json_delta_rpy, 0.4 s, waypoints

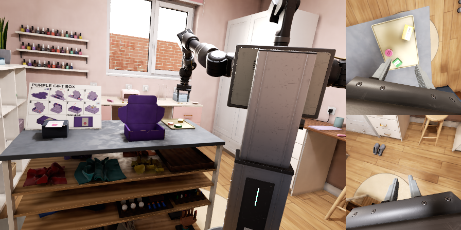R 471 -228 892, 54 -19 -82, -33 -94 1, 26. L 507 543 999, -1 -1 -100, 28 -96 0, 64. Base. Camera -996 120 1238, 93 30 -23, 33 -94 9

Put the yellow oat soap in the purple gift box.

{"right": {"position": {"x": -0.1, "y": 0.2, "z": -0.7}, "rotation": {"roll": 0.1, "pitch": 0.1, "yaw": 0.0}}, "left": {"position": {"x": 60.5, "y": 19.3, "z": 26.9}, "rotation": {"roll": 0.6, "pitch": -0.5, "yaw": -2.9}}, "base": {"forward": -0.1, "left": 0.0, "turn_left": 0.0}}
